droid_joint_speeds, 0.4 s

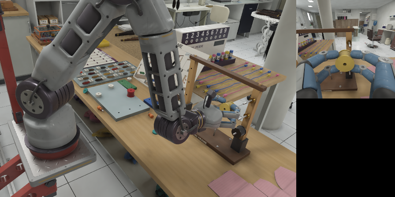R joints 54 31 133 -56 -76 103, 751 -319 242, 100 0 -8, 0 -100 0, 23, tips 19 -21 130, 18 18 130, -18 16 130, -18 -19 131. Torso joints 440. Base. Camera 120 -678 648, 54 67 -51, 81 -59 8

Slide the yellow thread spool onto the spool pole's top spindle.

[0.07, 0.07, -0.07, -0.06, -0.12, -0.01, 0.84, 0.000, 0.000, 0.000, 0.000, 0.005, 0.003, 0.000, 0.005, 0.003, 0.000, -0.003, 0.002, 0.000, 0.000, 0.000, 0.000]
